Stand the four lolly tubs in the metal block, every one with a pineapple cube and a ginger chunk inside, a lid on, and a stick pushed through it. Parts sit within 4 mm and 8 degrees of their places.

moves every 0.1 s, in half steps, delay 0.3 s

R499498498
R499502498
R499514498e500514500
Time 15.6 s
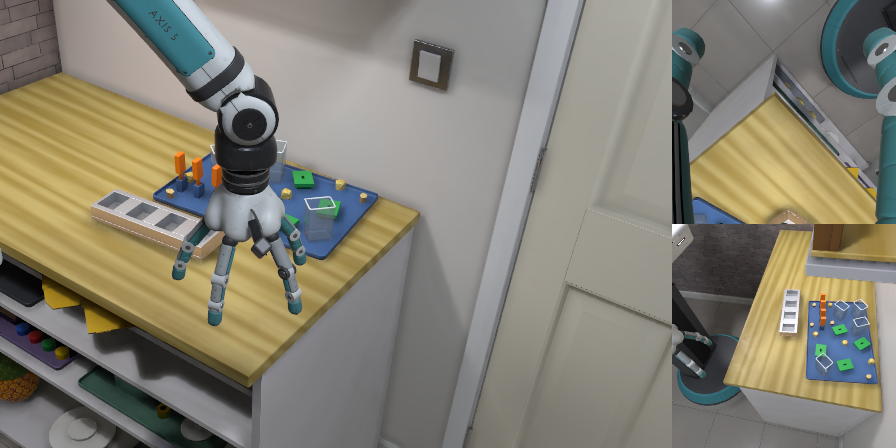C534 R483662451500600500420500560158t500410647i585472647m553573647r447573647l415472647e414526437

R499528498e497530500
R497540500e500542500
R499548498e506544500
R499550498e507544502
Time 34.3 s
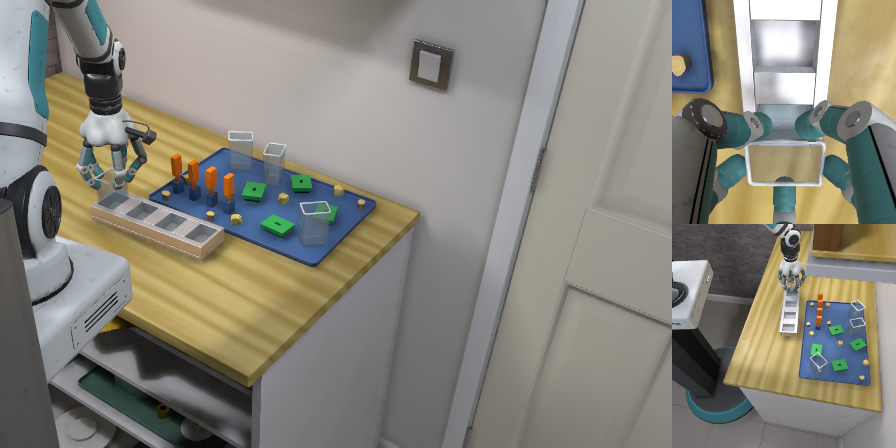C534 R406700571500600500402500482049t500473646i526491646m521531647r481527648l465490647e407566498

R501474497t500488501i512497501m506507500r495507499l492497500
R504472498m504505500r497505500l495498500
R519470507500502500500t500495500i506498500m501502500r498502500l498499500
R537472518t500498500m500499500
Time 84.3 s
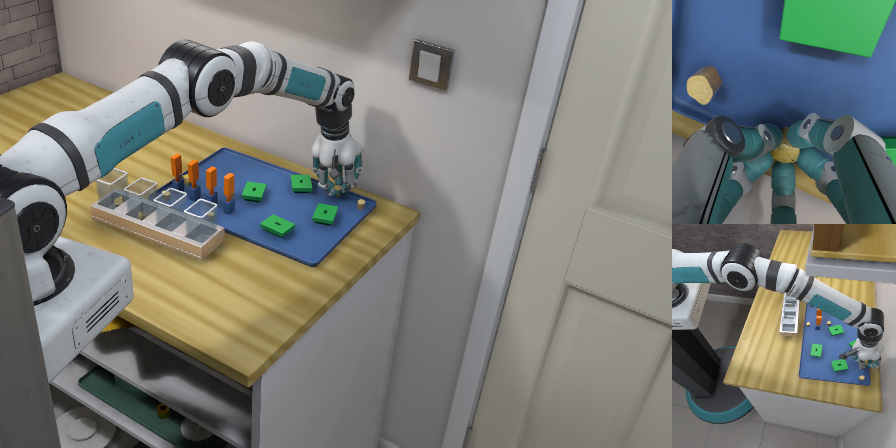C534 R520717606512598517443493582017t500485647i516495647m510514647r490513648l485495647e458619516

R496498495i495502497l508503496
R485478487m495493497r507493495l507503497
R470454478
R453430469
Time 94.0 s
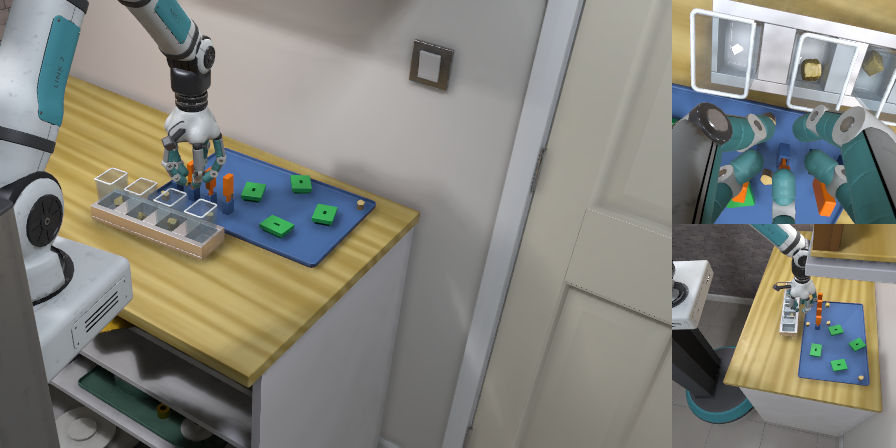C534 R448693568499600500467500595033t500475647i523493647m514520647r485520647l477492647e424564493

R507536506
R502512499
hold
hold
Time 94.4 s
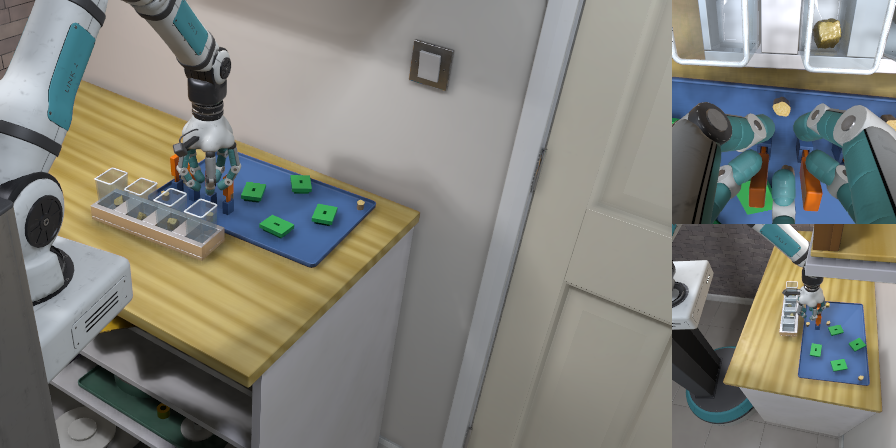C534 R453701573500600500478500597034t500475647i524492647m515520647r485520647l476492647e428571501

R498516496500504500500
R497536497499510498500
R497544497499510498500
R497538497500508500500t500502500i498501500m499499500r501499500l502501500
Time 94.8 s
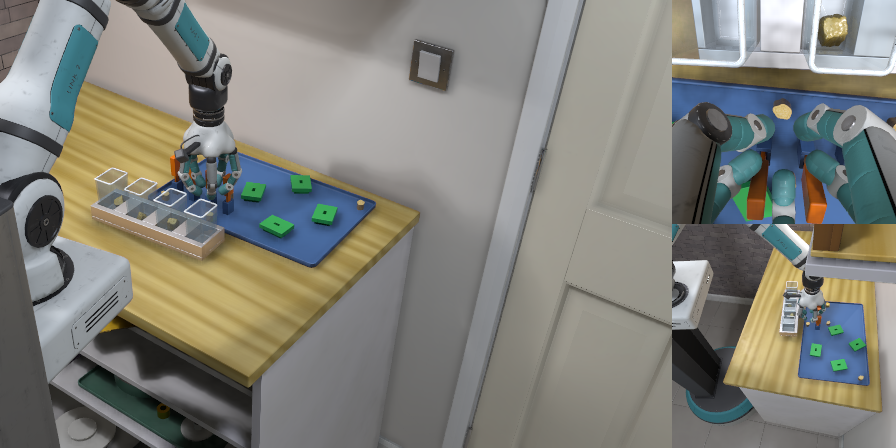C534 R453703573500600500478500597034t500475647i524492647m515520647r485520647l476492647e428572502

R498536496t500505500i495502500m497496500r503496500l506502500
R501530497
R504518505t500505500i494501500m497496500r503496500l506502500
R509506509t500501500i497501499m499498499r502498499l503501499
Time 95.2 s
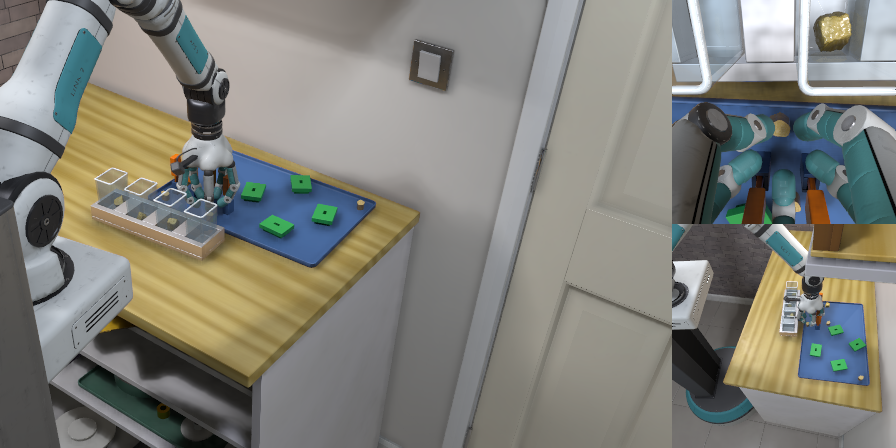C534 R452712573500600499484501599033t500476647i524493647m515520647r485520647l476492647e429576506

R507502506t500505498i493502497m496494497r504494497l507502497
R503504501t500503500i497501500m498498500r502498500l503501500
R499508498t500504501i496501501m498497501r502497501l504501501
R501510497t500503501r501498501l503501501
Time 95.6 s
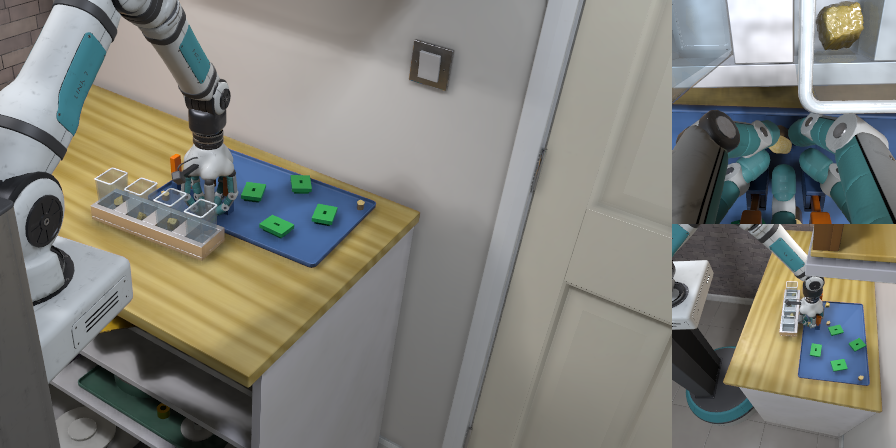C534 R453716575500600500484501599023t500481647i518494647m512516647r488516647l482494647e430579508

R501506497t500505500i495501500m498496500r503496500l501500500
Rt500502499i498501499m500500499r503496500l500500499
Rt500503498i495502497m496496497r503497498l506502497
Rt500506496i492503495m494493495r506493494l512504494
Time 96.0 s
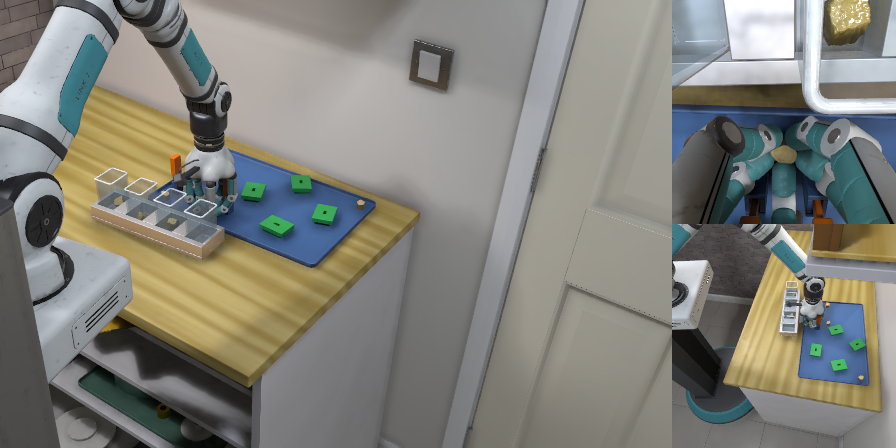C534 R453718575500600500484500599016t500485647i514495647m510514647r491513647l486495648e431580509

Rl511503495
hold
R501494497t500505498r505494496l509502496
R501470497m494494496
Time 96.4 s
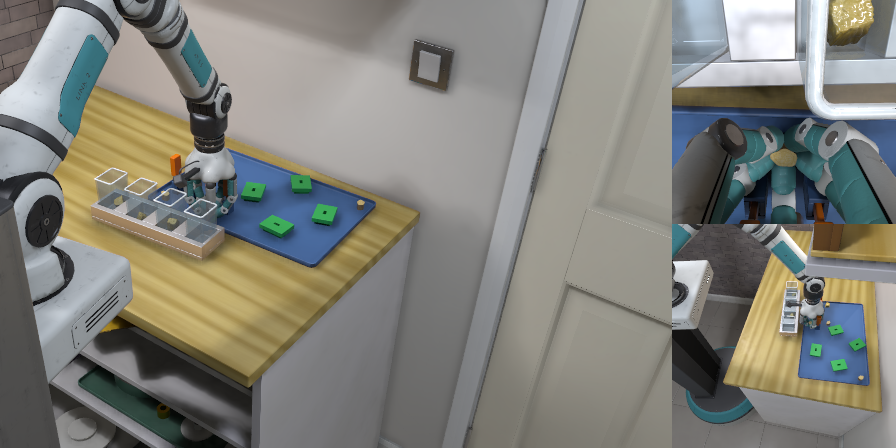C534 R453718575500600500484500599013t500486646i513496647m509513647r491512647l486496647e431581509

R501440497
R501412497
R497402497
R471416498
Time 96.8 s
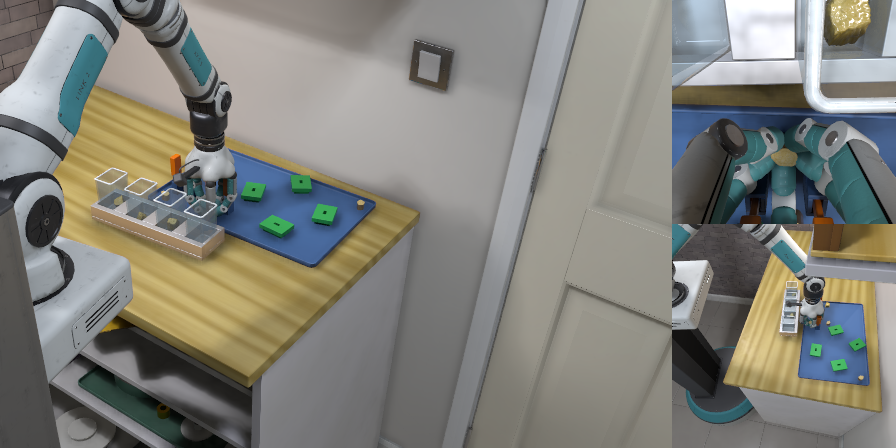C534 R453716575500600500484501599013t500487647i513496647m510513646r491512646l487496647e430579508

R439440497
R414464495
R400482493
R394490494
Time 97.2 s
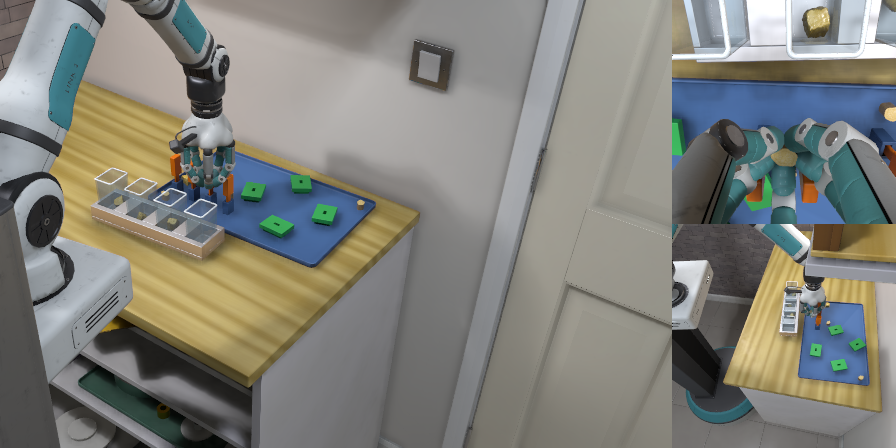C534 R451698575500600500484500599013t500487647i513496647m509513646r491511646l487496647e426570500

R394492494
R394490494
R398492494
R418506494
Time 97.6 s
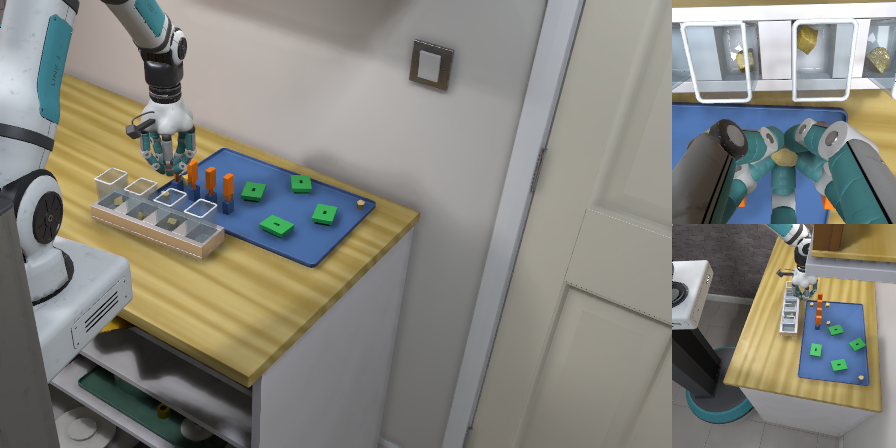C534 R430693574501600500484500599013t500487647i513496647m509513647r491511646l487496647e417565496

R445520495
R474518496
hold
hold
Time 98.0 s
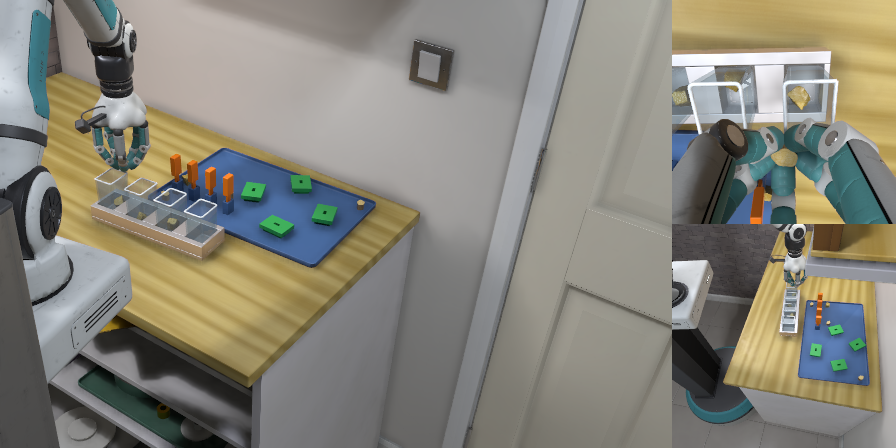C534 R409692573501600500484500599013t500487647i513496647m509513647r491511646l487496647e409564495

hold
R501498497
hold
R499500498t500502498i496502498m497497498r503497498l505501497
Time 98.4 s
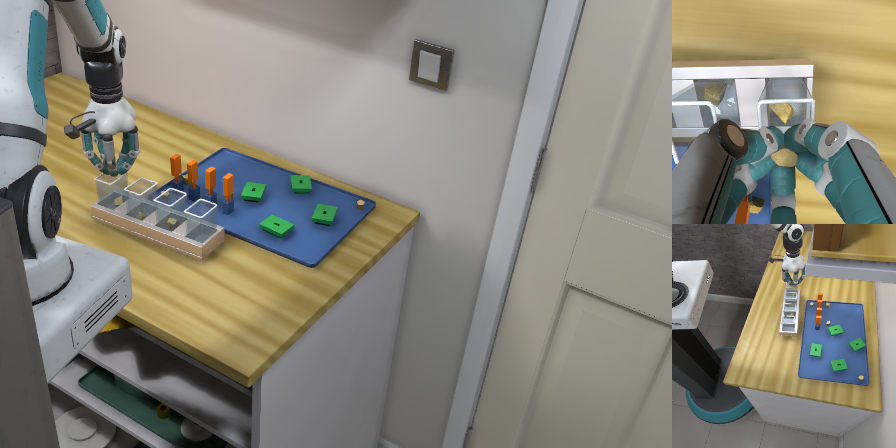C534 R406695573500600500484501599013t500487647i513496647m509513647r491511646l487496647e407565497

R499502498t500499500i499500500m500499500r500499500l501500500
R499502498i501500500m500501500r500501500l499500500
Rm500501500r500501500l499500500
Rt500499500i501500500m501501500r500501500
R501496497i501500500r499501500l499499500
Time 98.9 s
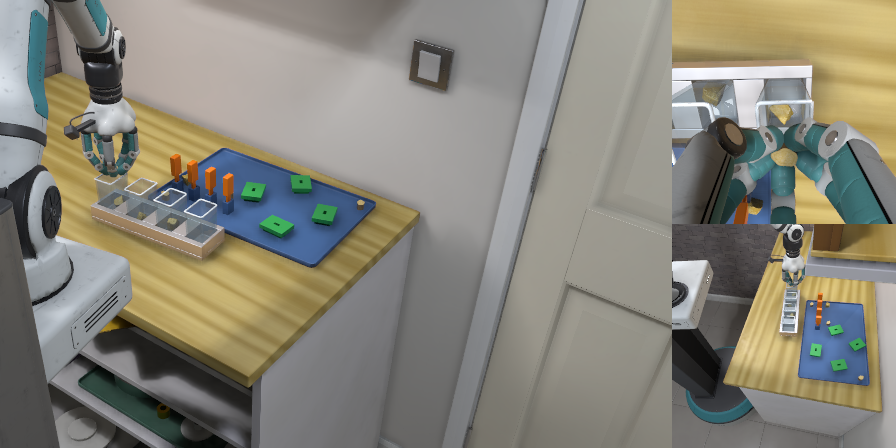C534 R406696573500600500484500599015t500486647i513495647m510513647r491512647l486496648e407565497

R513486499t500495499i505498499m503504499r497504499l495498499
R532468503t500493499i507498499m504506499r496506499l493497499
R561466507502498499500t500494500m503504500r497505500
R588480510502496499500l496499500
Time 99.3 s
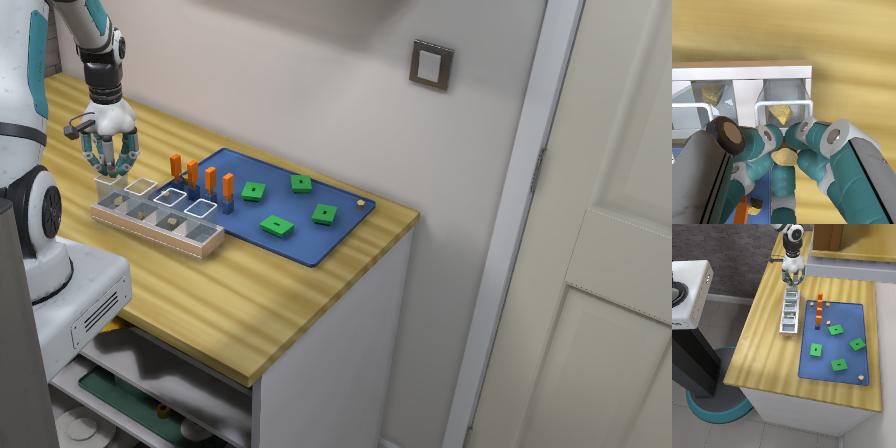C534 R406695573500600500484501599017t500484647i515495647m511515647r490513647l485495648e407565497

R607494512501494497500m500499500
R612500514503494497500
R610504513503494497500
R610504513503496497500
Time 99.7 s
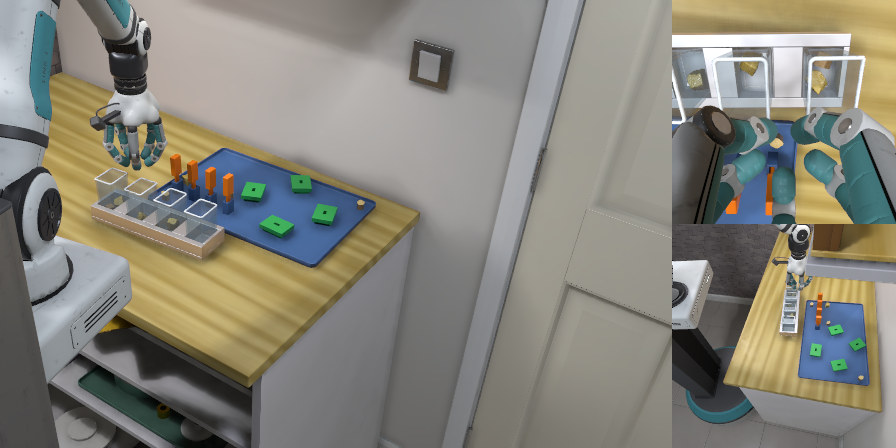C534 R420690576501600500483500598029t500478646i521493646m514519647r487518646l479493647e412564495

R611502513503496497500
R611502513503494497500
R610504513503494497500
R610504513501494497500
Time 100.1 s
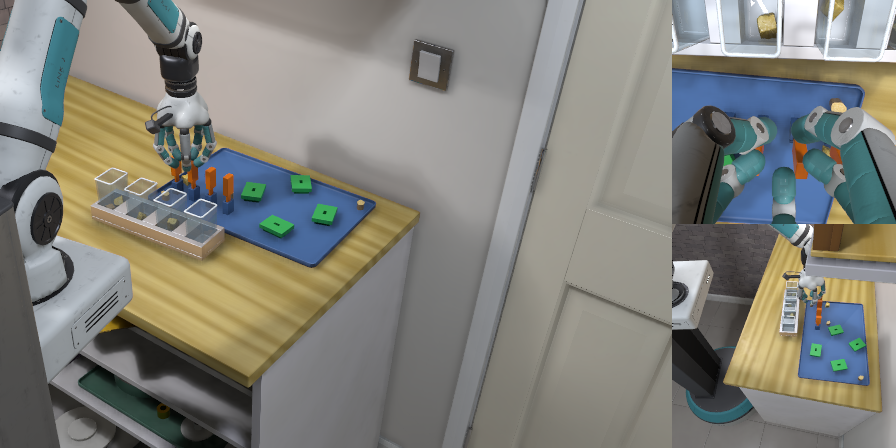C534 R444691579502600502479499598029t500478647i521493646m514518646r487518646l478493647e421567498

R611504513501494497500
R611502513504496498500
R610502513504496498500
R610502513503494497500
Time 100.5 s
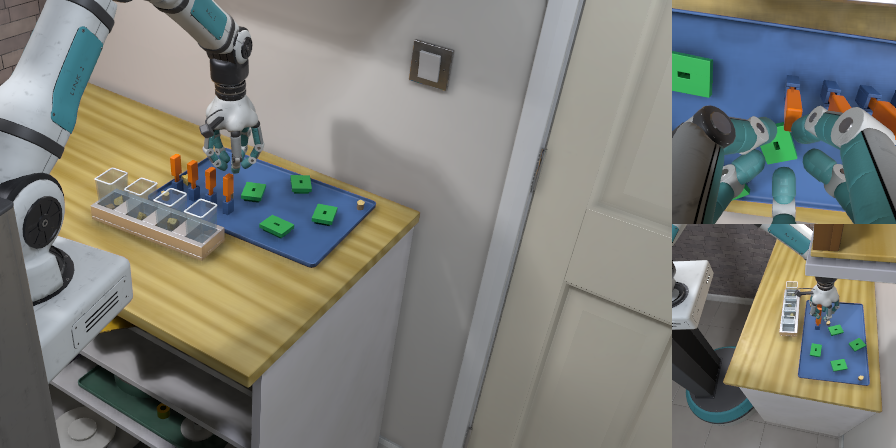C534 R467692583504600503474498597029t500478647i521493646m514518646r487518646l478493647e431573501

R610504513503494497500
R610504513503494497500
R610504513503494497500
R610506513503494497500
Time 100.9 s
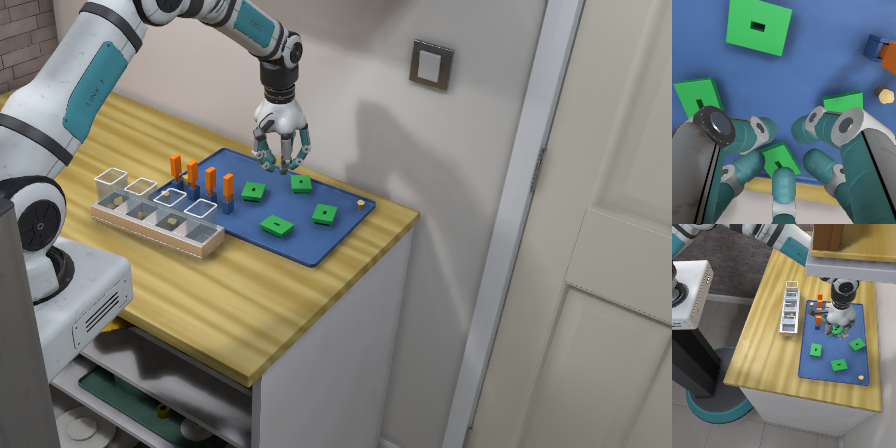C534 R491693586505600505470497595029t500478647i521493646m514518646r487518646l478493647e442581505

R605510513503494497500
R595518511503496497500
R579526510503498497500
R561536507
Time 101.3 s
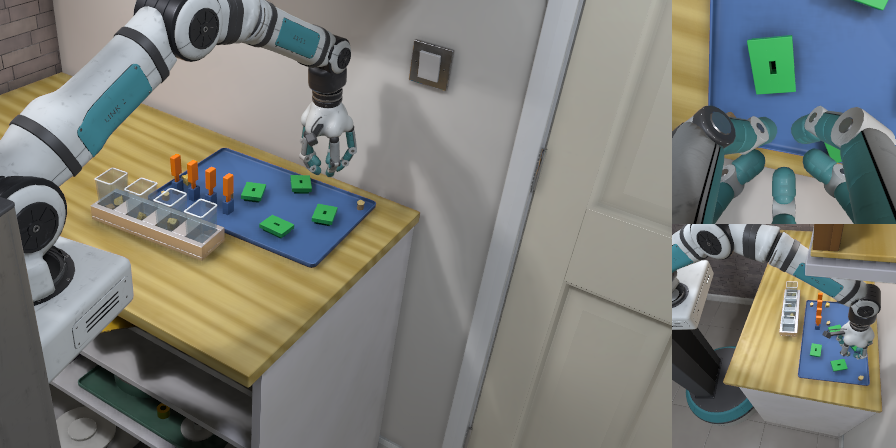C534 R515695589506600507466496594029t500478647i521493646m514518646r487518646l478493647e453594508

R537532505
R516516501
hold
hold
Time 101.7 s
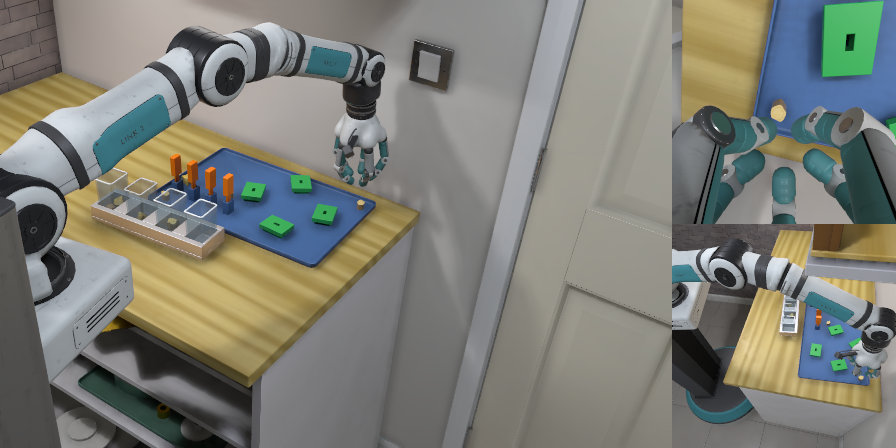C534 R530702592507599508464495593029t500478647i521493646m514518646r487518646l478493647e462612510

hold
hold
hold
R497498499
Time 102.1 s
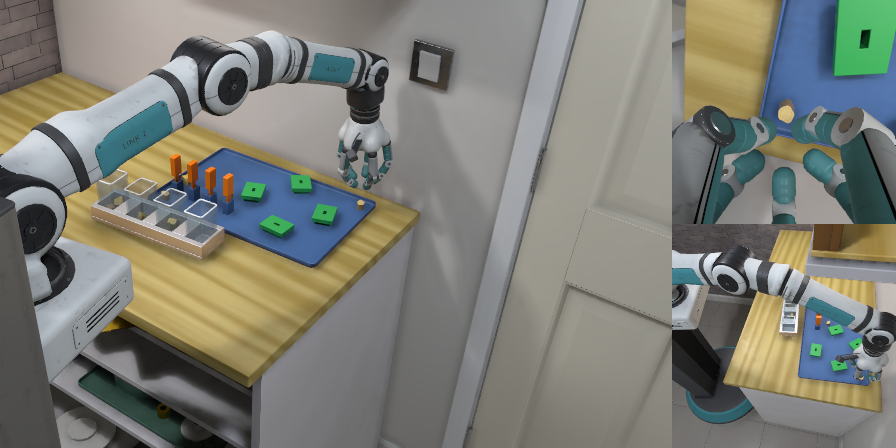C534 R532703592507599508465495593029t500478647i521493646m514518646r487518646l478493647e463615511

hold
R497498497
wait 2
R500518500
R502536499
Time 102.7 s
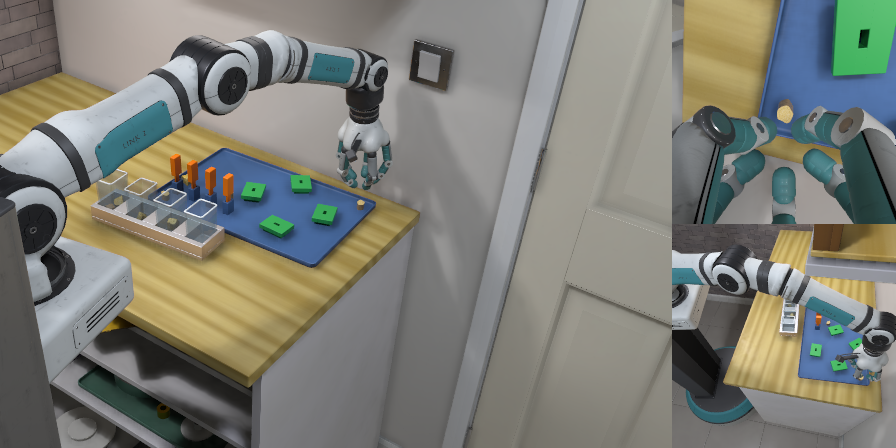C534 R531703592507599508465495593029t500478647i521493646m514518646r487518646l478493647e463615511

R502546499
R503540501
R501538502
R500532500
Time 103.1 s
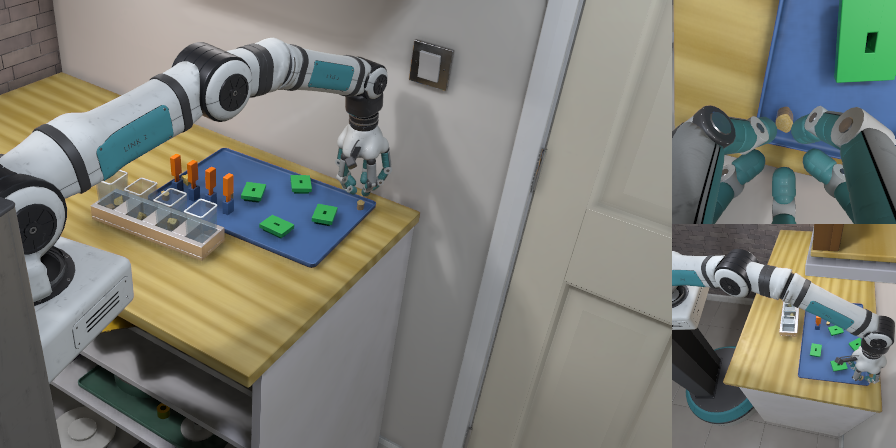C534 R532708592507599508465495593029t500478647i521493646m514518646r487518646l478493647e464618511

R495518498
R488504499
R483500501
R480502500
